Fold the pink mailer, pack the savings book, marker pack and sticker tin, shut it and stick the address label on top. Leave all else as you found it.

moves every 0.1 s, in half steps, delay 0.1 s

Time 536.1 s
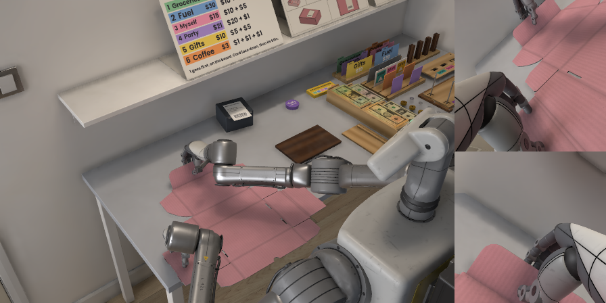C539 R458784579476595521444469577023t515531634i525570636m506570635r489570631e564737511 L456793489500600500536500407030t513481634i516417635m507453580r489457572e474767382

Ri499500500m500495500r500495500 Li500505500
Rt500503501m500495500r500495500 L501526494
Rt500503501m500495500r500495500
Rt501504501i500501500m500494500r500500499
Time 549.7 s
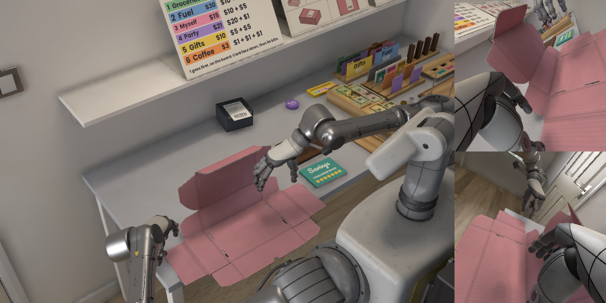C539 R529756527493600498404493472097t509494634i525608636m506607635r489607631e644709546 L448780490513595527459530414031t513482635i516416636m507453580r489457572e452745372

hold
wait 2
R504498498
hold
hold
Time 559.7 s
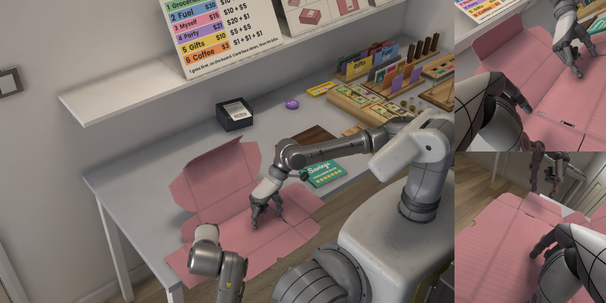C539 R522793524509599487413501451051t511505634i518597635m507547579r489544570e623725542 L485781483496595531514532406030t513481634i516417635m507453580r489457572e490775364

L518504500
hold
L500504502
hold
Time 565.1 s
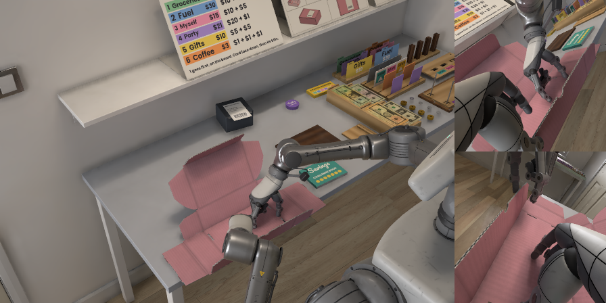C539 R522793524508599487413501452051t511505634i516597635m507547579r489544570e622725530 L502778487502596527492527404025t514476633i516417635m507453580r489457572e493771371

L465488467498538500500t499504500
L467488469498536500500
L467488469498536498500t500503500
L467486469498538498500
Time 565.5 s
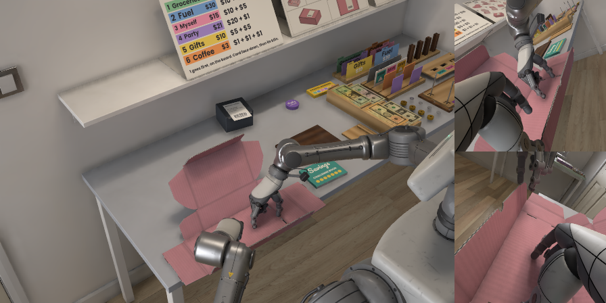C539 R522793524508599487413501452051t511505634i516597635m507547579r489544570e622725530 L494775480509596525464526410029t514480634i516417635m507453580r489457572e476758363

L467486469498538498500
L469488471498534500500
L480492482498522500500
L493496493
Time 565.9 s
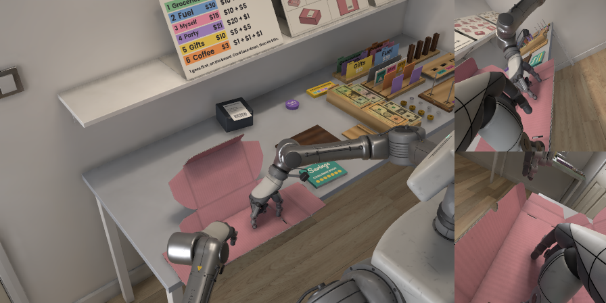C539 R522793524508599487413501452051t511505634i516597635m507547579r489544570e622725530 L489773475513597522448526419029t513481634i516417635m507453580r489457572e466746359

hold
hold
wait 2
L487506467500502498500
L476512436500506498500
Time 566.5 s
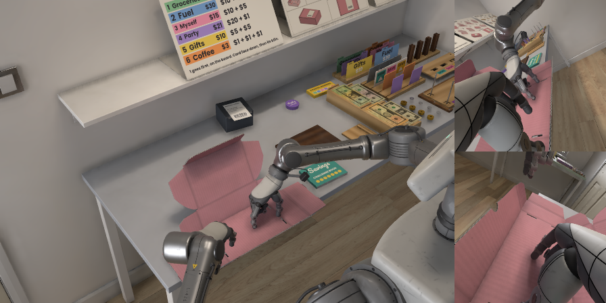C539 R522793524508599487413501452051t511505634i516597635m507547579r489544570e622725530 L489773474514597522447526419029t513481634i516417635m507453580r489457572e466745357

L471522427
L475534441500504500500e511492445
L485556470e519514474
L490570501498502500500
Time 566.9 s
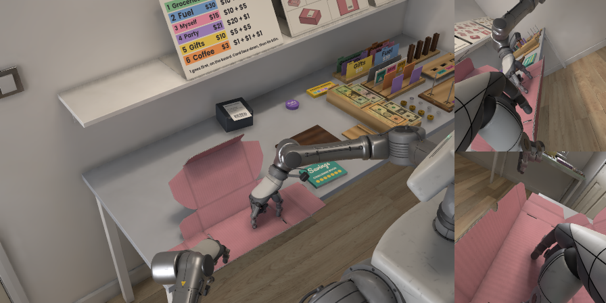C539 R522793524508599487413501452051t511505634i516597635m507547579r489544570e622725530 L483780460515596522445527421029t513481634i516417635m507453580r489457572e468743345

L485552535
L474518560
L471500572
L477498574
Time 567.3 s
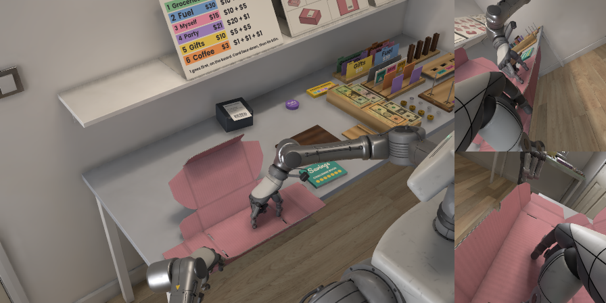C539 R522793524508599487413501452051t511505634i516597635m507547579r489544570e622725530 L479787468516596521444526421029t513481634i517418635m507453580r489457572e467747356

L491498575
L507496573i500498500
L528496563i499498500
L547496553
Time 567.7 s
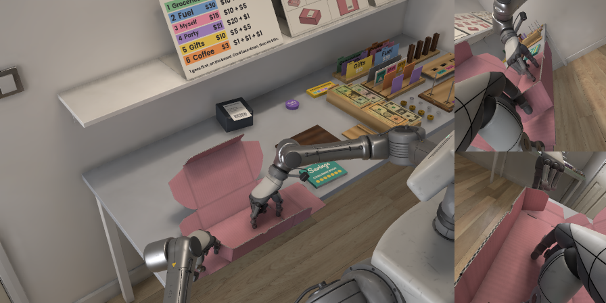C539 R522793524508599487413501452051t511505634i516597635m507547579r489544570e622725530 L479787483516597521444526421029t513481634i517418635m507453580r489457572e467748370

L563498540
L560498528i500498500
L507498511
L444500499
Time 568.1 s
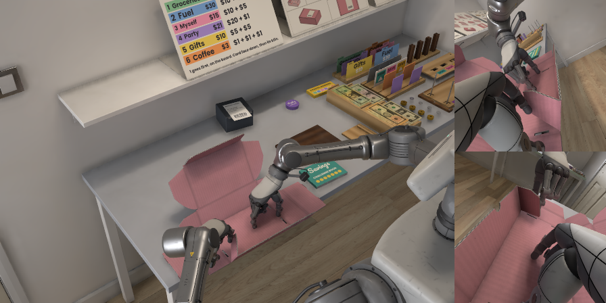C539 R522793524508599487413501452051t511505634i516597635m507547579r489544570e622725530 L490786490516597521444526421030t513481634i516417635m507453580r489457572e469751375

L407500489
L401500485i500501500
L405500481
L409500482502500500500
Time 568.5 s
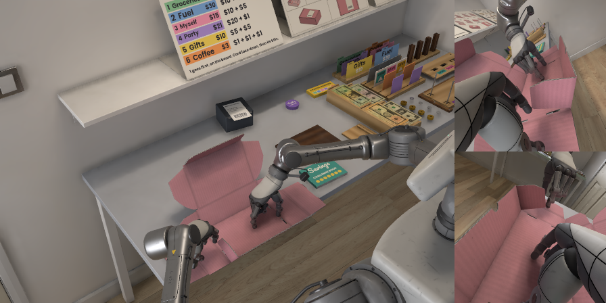C539 R522793524508599487413501452051t511505634i516597635m507547579r489544570e622725530 L471786488516596521444526421030t513481634i516416635m507453580r489457572e464745374

L413502506506500497500
L420506535511500493500
L428510558513500491500
L434510566513500491500
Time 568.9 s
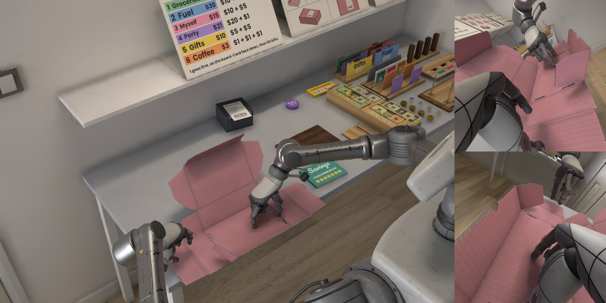C539 R522793524508599487413501452051t511505634i516597635m507547579r489544570e622725530 L453787491520594527445533423030t513481634i516417635m507453580r489457572e464742384

L443510575509498493500
L458510581506498497500
L506508569
L548504545
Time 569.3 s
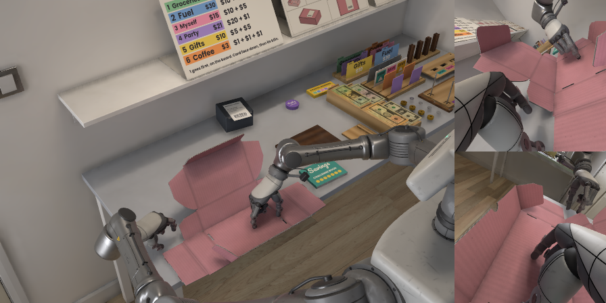C539 R522793524508599487413501452051t511505634i516597635m507547579r489544570e622725530 L443789507525591534448542426030t513481634i516417635m507453580r489457572e467737407

L561498496495500506500
L558490457493500505500
L564490442489500507500
L575490451487500509500e489514421
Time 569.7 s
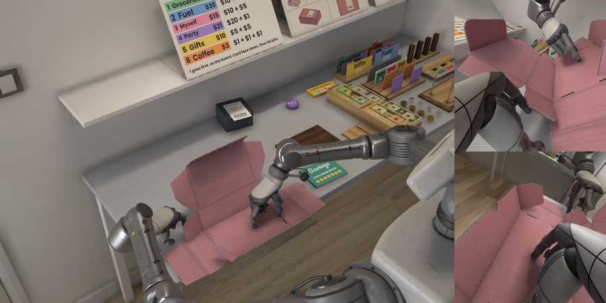C539 R522793524508599487413501452051t511505634i516597635m507547579r489544570e622725530 L455788504522593530447537424030t513481634i516417635m507453580r489457572e466744392

L584490480487500509500i501500500
L579490497487500507500
L537492469494502503500
L487492428502504498500
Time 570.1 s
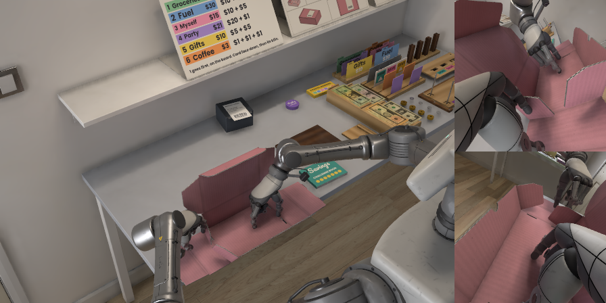C539 R522793524508599487413501451051t511505634i516597635m507547579r489544570e622725530 L470786499516596522445527421029t513481634i516418635m507453580r489457572e465744383

L461488418509510493500
L464482436509518491500
L474478459509526491500
L486476477509530491500
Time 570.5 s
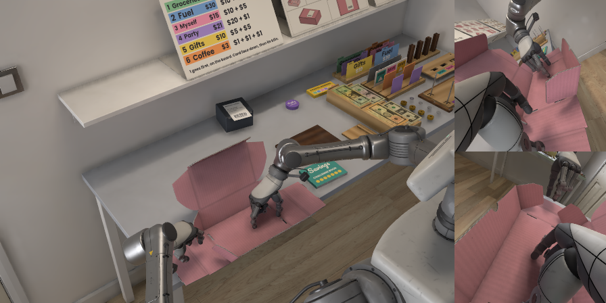C539 R522793524508599487413501452051t511505634i516597635m507547579r489544570e622725530 L464783484521594525439533428030t513481634i517417635m507453580r489457572e463742373

L493482489507522493500
L498492498502510496500
hold
hold
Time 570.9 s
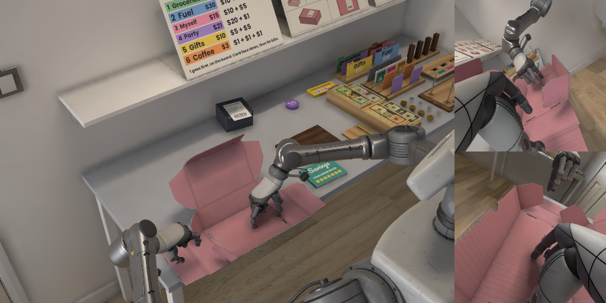C539 R522793524508599487413501452051t511505634i516597635m507547579r489544570e622725530 L463780482528592526432538437030t513481634i517417635m507453580r489457572e462741375

hold
Le511516511
Le524536518
Le530542521
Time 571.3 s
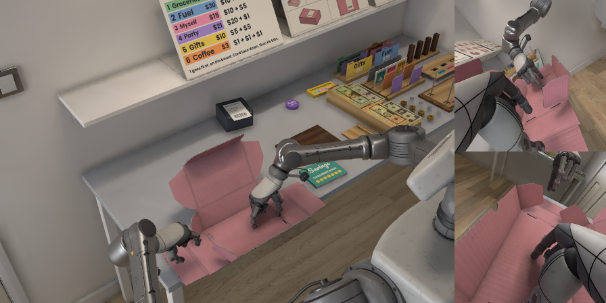C539 R522793524508599487413501452051t511505634i516597635m507547579r489544570e622725530 L463779482528592526432539437030t513481634i517417635m507453580r489457572e465745377

Le522530518
hold
L500500502498500502500
hold
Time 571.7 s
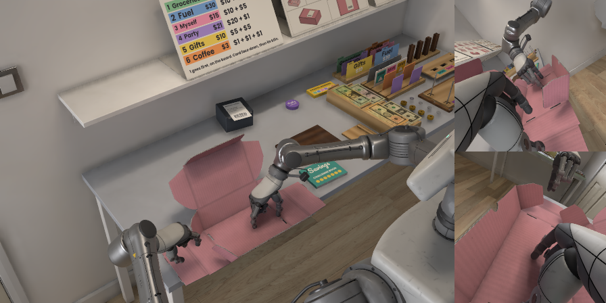C539 R522793524508599487413501452051t511505634i516597635m507547579r489544570e622725530 L463780481528592526432538437030t513481634i517417635m507453580r489457572e468749378

hold
R515530491
R520530484 L502502504498500502500
R520530484 L508510517491500511500
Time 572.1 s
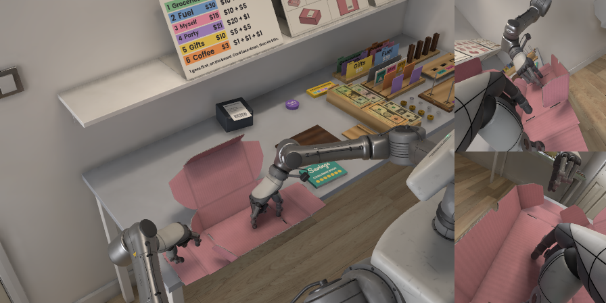C539 R522793523508599487413501451051t511505634i514597635m507547579r489544570e623725531 L463780482527593524432536436030t513481634i517417635m507453580r489457572e467748379

L515516530482500520500
L521522538476500526500
R515528491 L519524538476500526500
R513516493t500501500i503499501 L515528534478500524500
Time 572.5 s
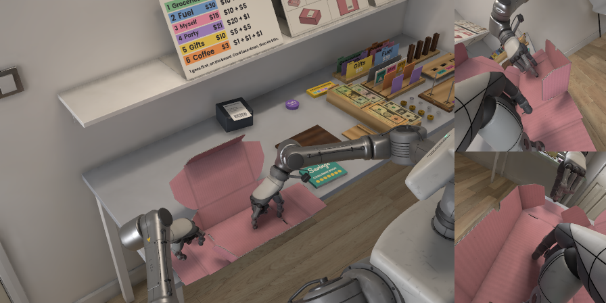C539 R523793523508599487413501451051t511506634i514598635m507547579r489544570e624725531 L466786489510599508427513433030t513481634i517417635m507453580r489457572e466746387

R511500495t500499500i503500501m500500501r500500501 L512532525482500522500
R506484497t499497500i502501501 L511542515488500517500
R504470500500502502500 L506544505493500509500
R509466507509508509500i500501500 L504530496498500504500
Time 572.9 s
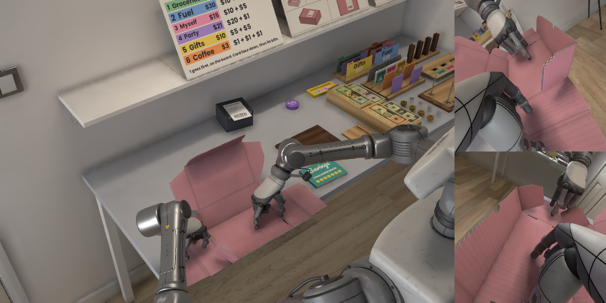C539 R524790523508599486413500451054t511504634i516599636m507547580r489544571e625724531 L467793492501600500427501432030t513482634i517418635m507453580r489457572e468746393

R523468512518512518500
R533454511514512519500 L502516496
R537432507506512517500t500502500
R534426501501516512500t500501500 Li500499501
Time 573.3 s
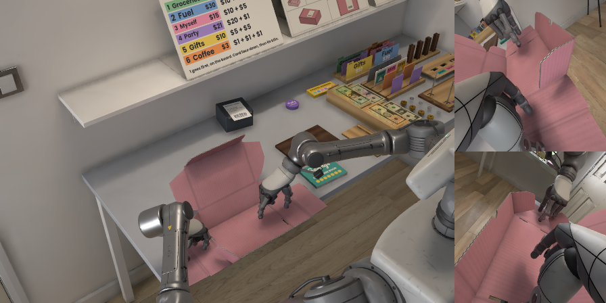C539 R529780525495600496409494459054t511503634i516599636m507547580r489544571e640721533 L467793492500600500426500432030t513482634i516418635m507453580r489457572e468745393

R529432495497520510500t500510500i500491500m500500499r500500499
R517454486497526506500t500501500i500499500m499500500r500499500 Lt500499501i499499501
R510472481498534504500t500502500i500499500
R504482478500538502500t500497500m500500501r500500501
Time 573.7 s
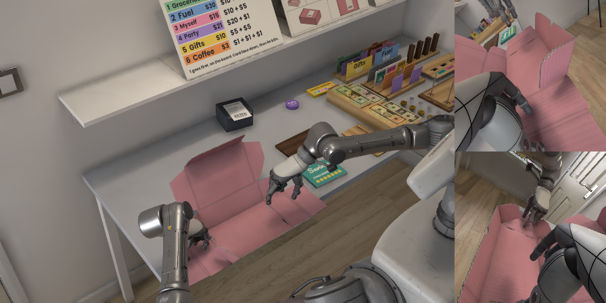C539 R533769523490599496403489477049t511507634i516596636m506547580r489543571e650720533 L467793492500600501426501432030t513482634i516418636m507453580r489457572e468745393

R502484480500538502500 Li499498500
R502484478500538502500
R502486478500538502500t500499500
R504484478500538502500 Lt500499500i499497500
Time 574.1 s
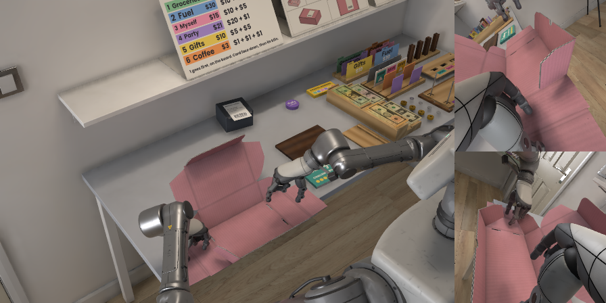C539 R534765519487599500401487508050t511506634i516596636m507547580r489544572e653728529 L467793492500600500426500432030t513482634i516418635m507453580r489457572e468745394

R500488476500538500500
R487496471502538498500
R473504461502538498500
R464508454502540500500 Li500497501
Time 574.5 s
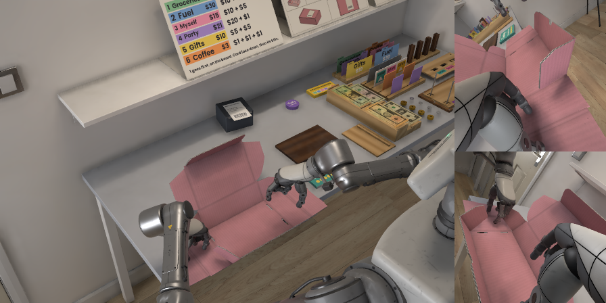C539 R532764513487599503406487532050t511506634i516596636m507547580r489544572e646738524 L467793492500600500426500432030t513481634i516418635m507453580r489457572e468745394

R462510452502540498500e419552468
R462512452500538498500 L500516496
R462510452500538498500 Lt500500499
R464510453502538498500
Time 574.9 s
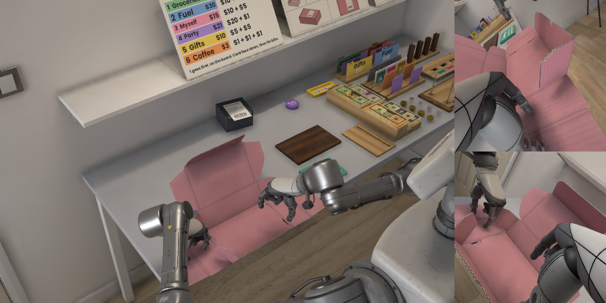C539 R524766504488599506419487558050t511506634i516596636m507547580r489544572e629749516 L467793492500600500426500432029t513481634i516418636m507453580r489457572e468745393

R466510457502536498500 Li499497500
R478506472502522498500 Li499496500
R491502489
Lt500500501
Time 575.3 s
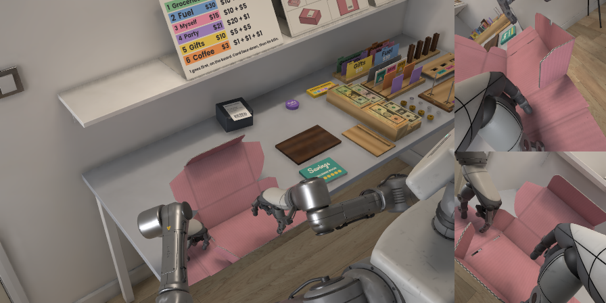C539 R520767498490599508430487570050t511506634i516596636m507547580r489544572e618754510 L467793492501600501426501432030t513481633i516417635m507453580r489457572e468745393

hold
hold
hold
R500502500
hold
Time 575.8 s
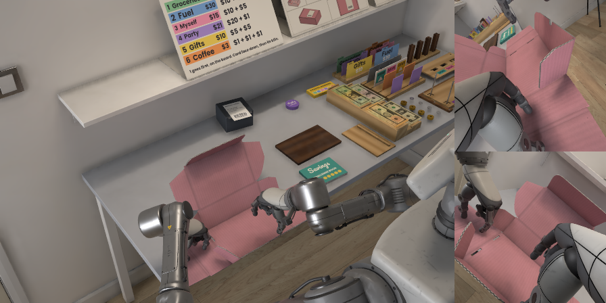C539 R520768498490599509430487570050t511506634i516596636m507547580r489544572e617754510 L467793492500600500426500432029t513481634i516417635m507453580r489457572e468745394

R500502500 Li499497501
hold
hold
Lt500501500
R498516500502500502500
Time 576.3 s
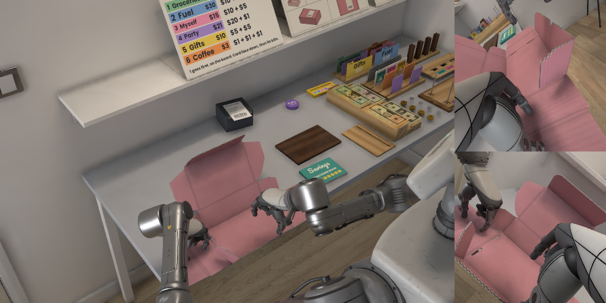C539 R520768498490599509430487570050t511506634i516596636m507547580r489544572e617754510 L467793492500600501426501433029t513481634i516417636m507453580r489457572e468745393

R496546500507500507500e519516492
R494570499511502511500e530524485
R496578502511502511500
R496576500509500509500
